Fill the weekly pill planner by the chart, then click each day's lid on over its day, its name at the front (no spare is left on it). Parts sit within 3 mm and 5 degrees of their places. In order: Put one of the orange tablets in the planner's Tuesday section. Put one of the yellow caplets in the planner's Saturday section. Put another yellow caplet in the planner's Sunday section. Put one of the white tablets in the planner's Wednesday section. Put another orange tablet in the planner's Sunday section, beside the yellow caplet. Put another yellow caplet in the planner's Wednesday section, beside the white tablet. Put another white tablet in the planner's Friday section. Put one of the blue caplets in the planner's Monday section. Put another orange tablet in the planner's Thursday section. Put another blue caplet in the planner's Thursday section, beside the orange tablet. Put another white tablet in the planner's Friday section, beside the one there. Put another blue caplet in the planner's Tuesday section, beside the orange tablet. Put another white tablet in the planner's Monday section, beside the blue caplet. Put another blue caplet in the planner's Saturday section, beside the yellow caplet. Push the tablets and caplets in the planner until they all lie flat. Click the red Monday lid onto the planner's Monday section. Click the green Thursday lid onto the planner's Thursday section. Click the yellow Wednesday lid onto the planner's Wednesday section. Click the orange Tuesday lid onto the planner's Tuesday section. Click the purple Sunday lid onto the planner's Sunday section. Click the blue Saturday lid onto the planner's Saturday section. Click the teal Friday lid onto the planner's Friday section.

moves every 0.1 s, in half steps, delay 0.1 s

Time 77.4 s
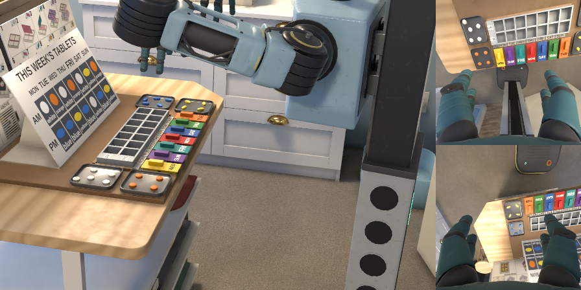C525 R503605677500600500465500406112t519434631i519566631m481566631r481434631e579550690 L474609592500600500535500594112t519566631i519434631m481434631r481566631e472565516

R501498497 L501500497
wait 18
R501494497 L501492497
R501480497e497482499 L501480497e500482500
R501464497e497464499 L501464497e500466500
R503452497e498450501 L501454497e498452501
R503456497e498452501 L503456497e498456501
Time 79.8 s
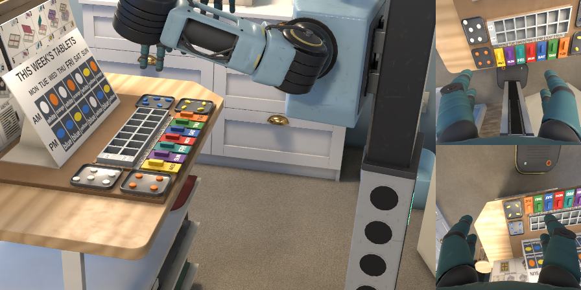C525 R503603677500600500465500406112t519434631i519566631m481566631r481434631e579548689 L474606592500600500535500594112t519566631i519434631m481434631r481566631e472563516

R503470497 L503470497e499470503
hold
hold
hold
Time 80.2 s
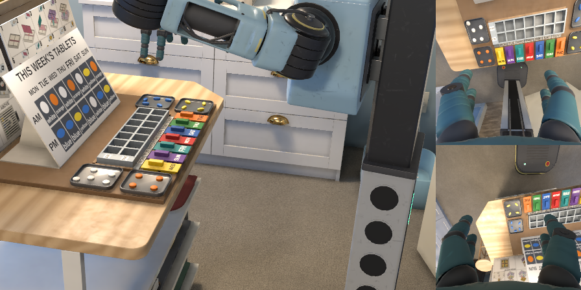C525 R503597677500600500465500406112t519434631i519566631m481566631r481434631e579542690 L474601592500600500535500594112t519566631i519434631m481434631r481566631e472557516

hold
L501498497
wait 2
Re497488492
Re499478485
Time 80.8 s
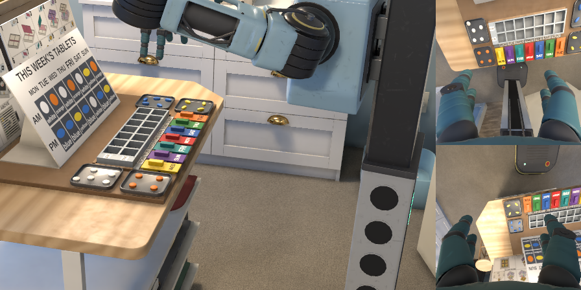C525 R503597677500600500465500406112t519434631i519566631m481566631r481434631e579542690 L474601592500600500535500594112t519566631i519434631m481434631r481566631e472557516

R501500502t500506500i500494500m500494500r500506500e500472481 Lt500494500i500506500m500506500r500494500
R498512518504508505500t500512500i500488500m500488500r500512500e502490493 L501504491500496500500t500488500i500512500m500512500r500488500
R490526539508516510500t500511500 L499510485499490498500t500488500i500512500m500512500r500488500
R485550568513526519500t500511500i500489500m500489500r500511500 L495522474499478496500t500489500i500511500m500511500r500489500
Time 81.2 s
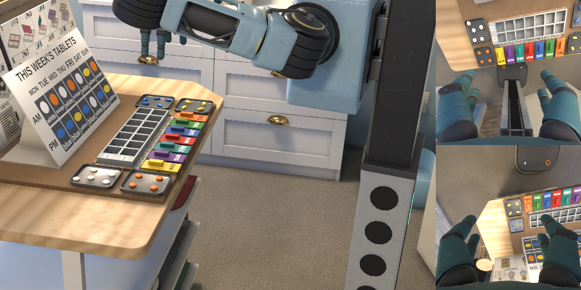C525 R503598679499600500464500407099t519443631i519558632m481558632r481442632e579539688 L474601592500600500534500594099t519557631i519442631m481442631r481558631e472557516

R480570596515534526500t500511500i500489500m500489500r500511500 L492534465498464494500t500489500i500511500m500511500r500489500
R480590621520540533500t500511496i500489498m500489498r500511498 L490548451499446492500t500489495i500511497m500511497r500489497
R479602636524542540500t500511489i500489492m500489492r500511492 L488558441499432490500t500489489i500511492m500511492r500489492
R481606637526540544500t500516482i500487486m500487486r500513486 L486566429500420487500t500484482i500514485m500514485r500486485
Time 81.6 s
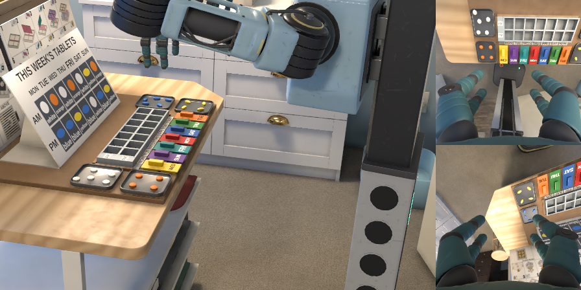C525 R499609694487599509447501415072t519457629i519545631m481545631r481455631e582544691 L473607586503600500514500599072t519543629i519455630m481455630r481545630e472559511

R484604626527536548500t500514485i500485483m500485483r500515483 L484572423501412485500t500486485i500515483m500515483r500485483
R485596606525526549500t500510489i500488486m500488486r500512486 L485576418503408484500t500490489i500512486m500512486r500488486
R482588584524518551500t500509494i500491490m500491490r500509490 L484576417505406484500t500491494i500509490m500509490r500491490
R478576558520508552500t500508497i500492494m500492494r500508494 L484576417506404485500t500491497i500509495m500509495r500491495e539536402
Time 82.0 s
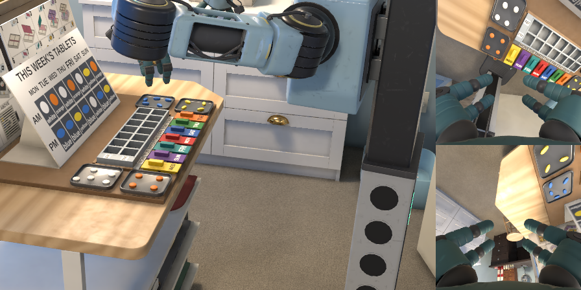C525 R496625714467591525433496426039t519473611i519529614m481529614r481471614e588555695 L470618575510599504468499595039t519527611i519472613m481472613r481529613e473565498

R472566535516500554500i500491497m500491497r500509497 L485576418508404487500t500497499i500509497m500509497r500491497
R464554506512490553500i500495499m500495499r500505499 L486574420509408489500t500498499i500502499m500502499r500498499
R457544479508480554500t500507497i500494496m500494496r500506496 L487570424509414490500t500491496i500509494m500509494r500490494
R451534449503470554500t500502499i500497499m500497499r500503499 L488562432508426493500t500497499i500505498m500505498r500495498
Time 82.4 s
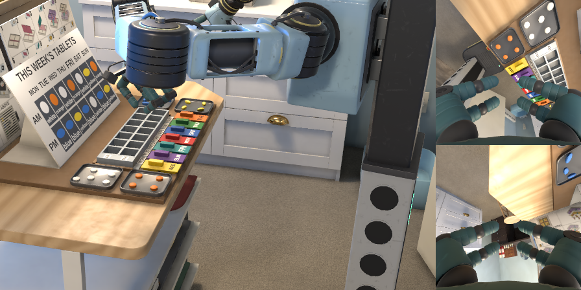C525 R491635721444576532436484425024t519480609i519521610m481521610r481479610e594568697 L467630563513598515425499567025t519521609i519479609m481479609r481521609e480571483

R447522425499462553500t500504497i500493496m500493496r500507496 L489552443509440495500t500494496i500512493m500512493r500488493
R446512398496454550500t500498501i500499501m500499501r500501501 L493540456505456496500t500503502i500499502m500499502r500502502
R449502376493448547500 L496528470503472497500i500497503m500497503
R455494355489440544500i500502502m500502502r500498502 L498516482502484499500r500505504
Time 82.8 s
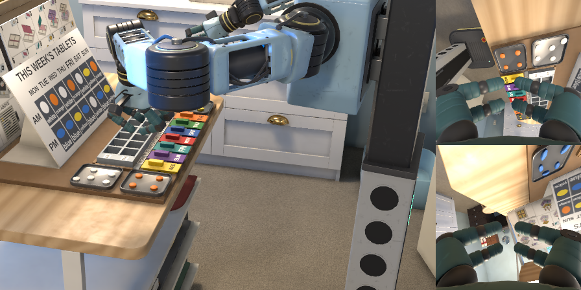C525 R482638709420557519458469415017t519483608i519516607m481516607r481484607e596576697 L466638554510597523408500539014t519516607i519486606m481486606r481514606e489576472

R463486341489434542500 Lt500501501
R476480343491434535500 Lr500501501
R488478354491438530500
R499476359493438523500
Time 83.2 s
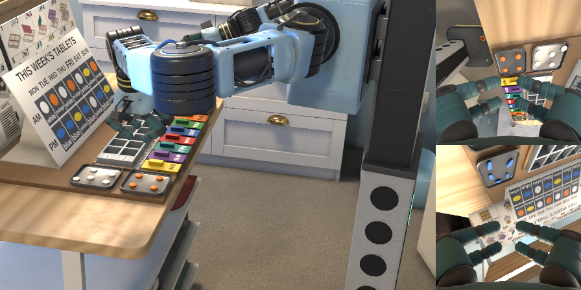C525 R475636686409539488495459409020t519482609i519518609m481518609r481482609e596584697 L465640553509597524406500535019t519518609i519483609m481483609r481518609e491577470

R510476349496432520500
R524478334499422517500 L502500499
R543482327504414511500
R557488331509410508500
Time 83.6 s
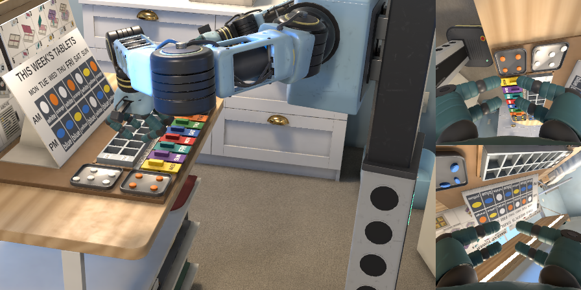C525 R476632662415529455531459414020t519482609i519518609m481518609r481482609e594587697 L465640553509597524406500535020t519518609i519483609m481483609r481518609e491577470

R571498347520408502500
R579506365528410497500
R585518397540412493500
R585528427549418490500
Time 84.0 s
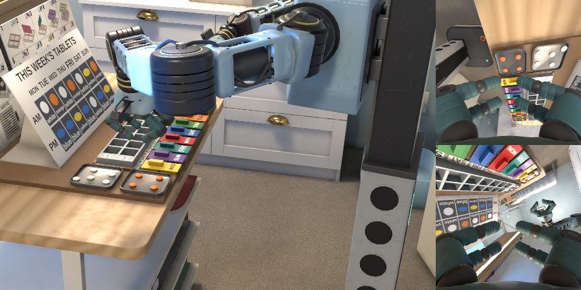C525 R487632637444533424568467435020t519482609i519518609m481518609r481482609e589590698 L465640553509597524406500535020t519518609i519483609m481483609r481518609e491577470

R581536464561426486500
R571538497573434484500
R555536536583446484500
R538528569593458487500
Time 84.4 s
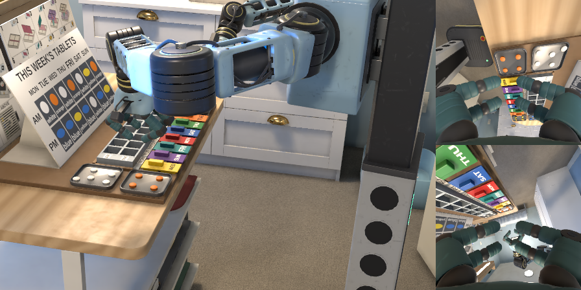C525 R501639632481565426589480460020t519482609i519518609m481518609r481482609e583591698 L465640553509597524406500535020t519518609i519483609m481483609r481518609e491577470

R520516590592472492500e463480504
R506502597585484496500
R497490590571492499500
R493484572555498500500
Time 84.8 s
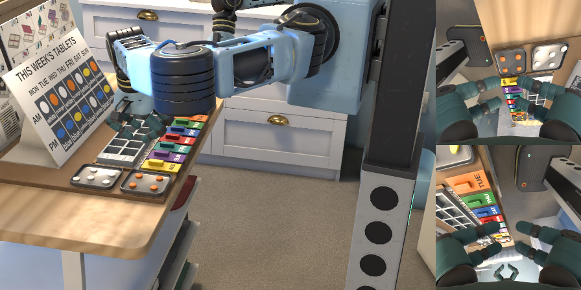C525 R504641645491590456594493465020t519482609i519518609m481518609r481482609e579589699 L465640553509597524406500535020t519518609i519483609m481483609r481518609e491577470

R493486549536500500500
hold
hold
R501498504504500501500
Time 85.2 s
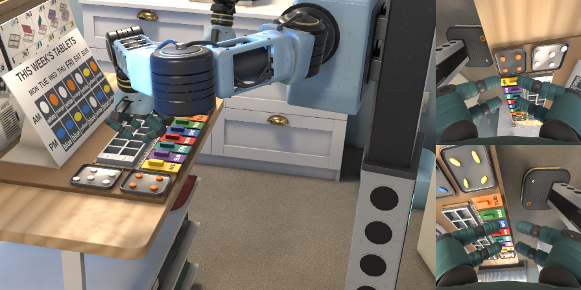C525 R503640653491596474594499465020t519482609i519518609m481518609r481482609e577587699 L465640553509597524406500535020t519518609i519483609m481483609r481518609e491577470

hold
R502498499
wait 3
R503498497 L504498499
hold
hold
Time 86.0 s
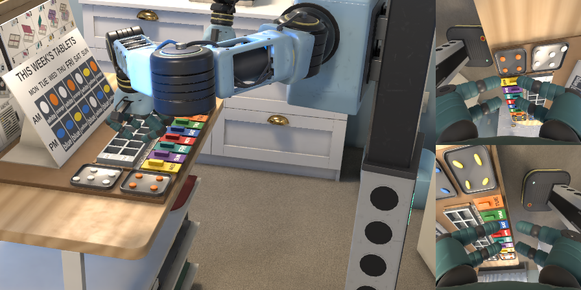C525 R503640653491597476594500465020t519482609i519518609m481518609r481482609e577587699 L465640553509597524406500535020t519518609i519483609m481483609r481518609e491577470

hold
hold
B506494504
B517485512
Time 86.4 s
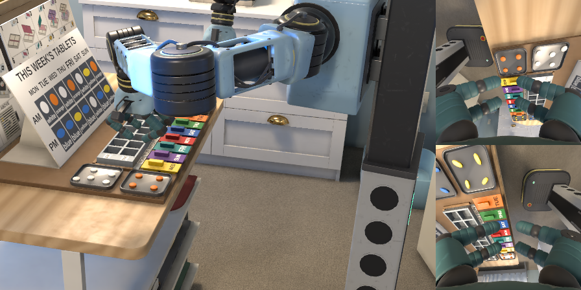C525 R503639653491597476594500465020t519482609i519518609m481518609r481482609e577587699 L465640553509597524406500535020t519518609i519483609m481483609r481518609e491577470

R499502504 B529475521
B538468526
B543463530
B544462531
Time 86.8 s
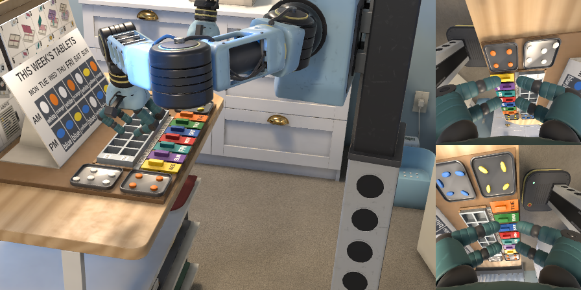C525 R490639663492597475596500471020t519482609i519518609m481518609r481482609e563587711 L458640561507597525404500529020t519518609i519482609m481482609r481518609e489577478

B540465529
B534471523
B524480516
B512490508
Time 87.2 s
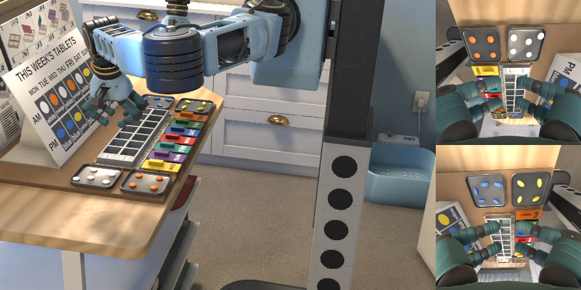C525 R471640676495596474598500479020t519482609i519518609m481518609r481482609e538587731 L448640571505597525402500521020t519518609i519482609m481482609r481518609e486577492

hold
hold
hold
hold
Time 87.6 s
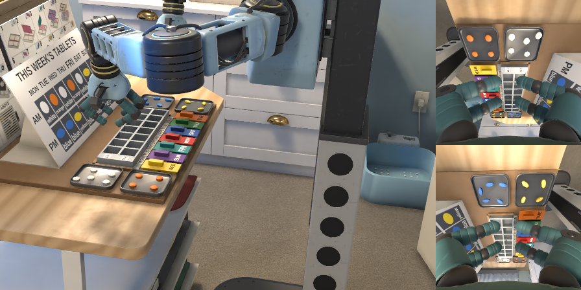C525 R471639675494597475598500479020t519482609i519518609m481518609r481482609e537587732 L449639570505597525402499520020t519518609i519482609m481482609r481518609e486577492

hold
hold
hold
hold
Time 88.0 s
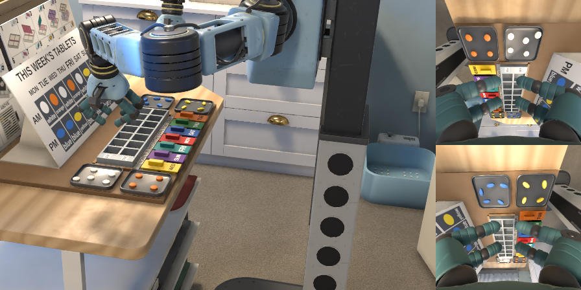C525 R470640675495597474598500479020t519482609i519518609m481518609r481482609e537587732 L448640571505597525402500521020t519518609i519482609m481482609r481518609e485577493

hold
hold
R504508497500502500500t500502500i500498500m500498500r500502500 L504506501500496500500
R507518495500504500500t500502499i500496498m500496498r500504498 L506514501502490500500
